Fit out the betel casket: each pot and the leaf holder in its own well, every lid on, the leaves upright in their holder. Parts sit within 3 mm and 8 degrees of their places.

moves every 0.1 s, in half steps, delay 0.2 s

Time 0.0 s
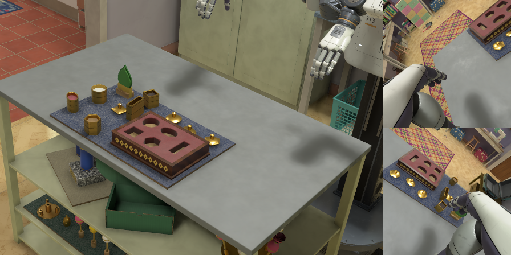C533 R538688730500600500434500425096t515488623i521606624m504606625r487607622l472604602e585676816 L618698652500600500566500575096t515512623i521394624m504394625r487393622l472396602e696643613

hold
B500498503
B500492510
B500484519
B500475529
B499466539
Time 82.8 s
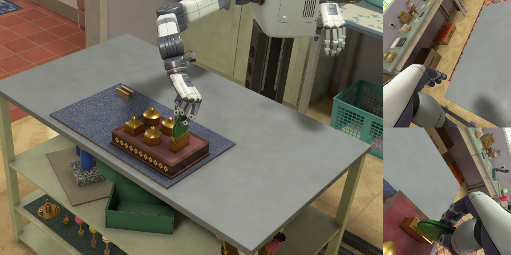C533 R510731617477594475577502436008t515532624i523555625m507555626r490543556l478542551e498695723 L625698693500600500484500599096t515512623i521394624m504394625r487393622l472396602e704643730

hold
Rt500513496i499494498m499494497
R500498500t500504499i500498499m500498499
R500496500t500499500i500501500m500501500
R500488500t500497500i500503500m500503500
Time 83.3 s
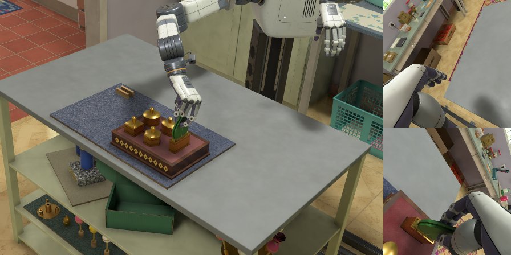C533 R510732617477594475577501436008t514532624i523555625m507555626r490543556l478542551e498695723 L625698693500600500484500599096t515512623i521394624m504394625r487393622l472396602e704643730

R500468500t500495500i500505500m500505500
R500444500t500484499i500517500m500521499r500498503l501498502
R499426506501508497500t501475500i500524501m500527500r500499503l500499503e496468498
R497422514503518493500i500523501m499522500r500498507l501498506e490464506
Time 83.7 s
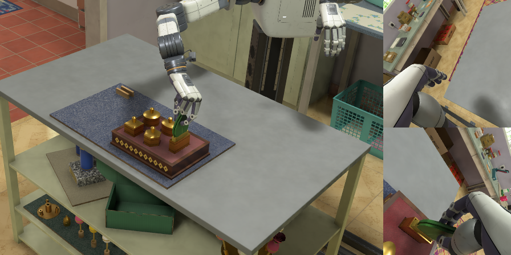C533 R510729617477594475577501436015t514529624i524558625m507559626r490543556l478542551e499694722 L625698693500600500484500599096t515512623i521394624m504394625r487393622l472396602e704643730

R488432534504528491500i500517500m499515500r500499504l500499504
R479450553504536488500t500496500
R472470565504538488500r500500502l500500502
R470482573504538488500m500501500
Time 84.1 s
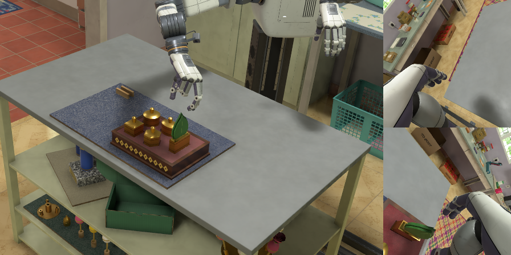C533 R510714620478595479569499428065t515505624i524585626m506586626r490541562l478540556e496688724 L625698693500600500484500599096t515512623i521394624m504394625r487393622l472396602e704643730

R471492575504538488500r500500502
R471496575504536488500r500500502l501500501
R471498575504536488500l501500501
R471500575504538488500
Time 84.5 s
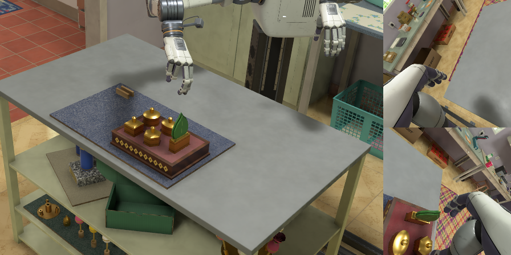C533 R504709635482597486546496411070t515504624i524589625m506590626r490541564l478539558e486687739 L625698693500600500484500599096t515512623i521394624m504394625r487393622l472396602e704643730

R471500575504538488500r500499501l500500501
R471500575506538487500
R471498575506538487500
R471500575504536488500
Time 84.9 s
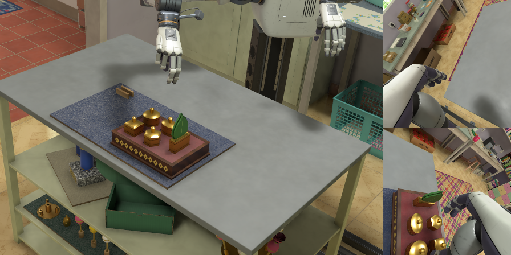C533 R498709652488599493521496402070t515504624i524589625m506590626r490541565l479539559e479683755 L625698693500600500484500599096t515512623i521394624m504394625r487393622l472396602e704643730

R471502575504536488500e490484575
R474504568504534488500e495486567
R480512548504526491500e498492549
R488518526502516496500
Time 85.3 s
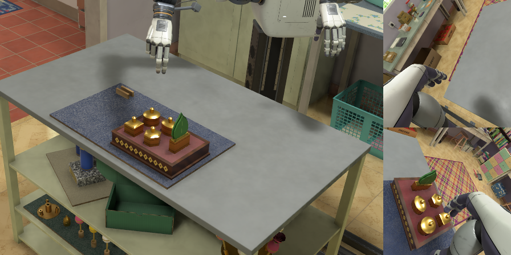C533 R492709668495600498493498400070t515504624i524589625m506590626r490540566l478539560e477679771 L625698693500600500484500599096t515512623i521394624m504394625r487393622l472396602e704643730

R495514510
R499506503502502499500
hold
hold
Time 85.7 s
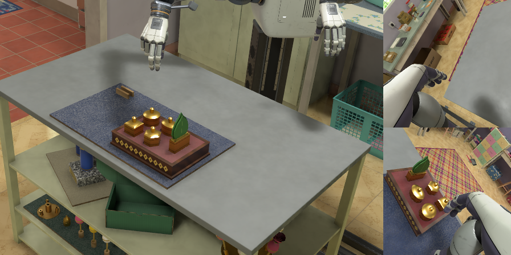C533 R489712675499600500480500402070t515504624i524589625m506590626r490540566l478539560e476678779 L625698693500600500484500599096t515512623i521394624m504394625r487393622l472396602e704643730

hold
hold
hold
hold
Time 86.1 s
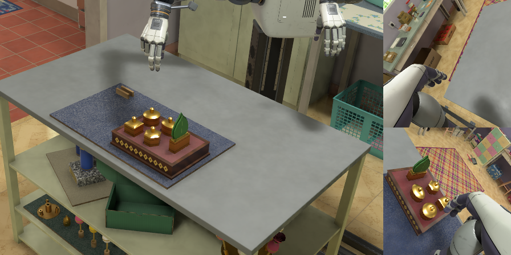C533 R490712675500600500480500402070t515504624i524589625m506590626r490540566l478539560e476678779 L625698693500600500484500599096t515512623i521394624m504394625r487393622l472396602e704643730

hold
hold
hold
hold
